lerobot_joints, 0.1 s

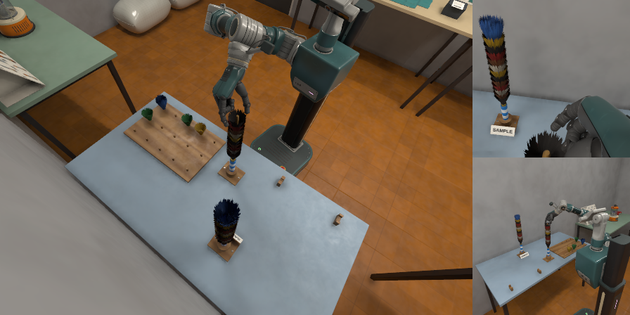R joints 115 29 -78 88 -94 78 -102, 581 41 387, 1 46 -89, 100 -9 -3, 43, tips 15 7 125, 15 87 125, 6 43 74, -10 40 66, -21 39 59. Torso joints 504. Base. Camera 904 331 898, -38 -32 -87, -72 69 6
{"j1.pos": 114.9, "j2.pos": 28.6, "j3.pos": -78.4, "j4.pos": 88.3, "j5.pos": -93.7, "j6.pos": 78.4, "j7.pos": -101.7, "grip.pos": 45, "thumb_x.pos": 14.6, "thumb_y.pos": 7.1, "thumb_z.pos": 124.5, "index_x.pos": 14.7, "index_y.pos": 86.6, "index_z.pos": 125.0, "middle_x.pos": 6.2, "middle_y.pos": 43.3, "middle_z.pos": 73.9, "ring_x.pos": -10.1, "ring_y.pos": 40.5, "ring_z.pos": 65.8, "little_x.pos": -21.1, "little_y.pos": 39.2, "little_z.pos": 59.2, "t1.pos": 504.2, "forward.pos": 0.0, "left.pos": 0.0, "turn_left.pos": 0.0}

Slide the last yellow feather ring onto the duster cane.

{"j1.pos": 115.0, "j2.pos": 29.3, "j3.pos": -78.3, "j4.pos": 88.6, "j5.pos": -93.4, "j6.pos": 78.6, "j7.pos": -102.1, "grip.pos": 45, "thumb_x.pos": 14.6, "thumb_y.pos": 7.2, "thumb_z.pos": 124.5, "index_x.pos": 14.6, "index_y.pos": 86.8, "index_z.pos": 124.9, "middle_x.pos": 6.2, "middle_y.pos": 43.4, "middle_z.pos": 73.2, "ring_x.pos": -10.2, "ring_y.pos": 40.6, "ring_z.pos": 65.8, "little_x.pos": -20.7, "little_y.pos": 39.2, "little_z.pos": 59.3, "t1.pos": 504.2, "forward.pos": -0.1, "left.pos": 0.1, "turn_left.pos": 0.0}
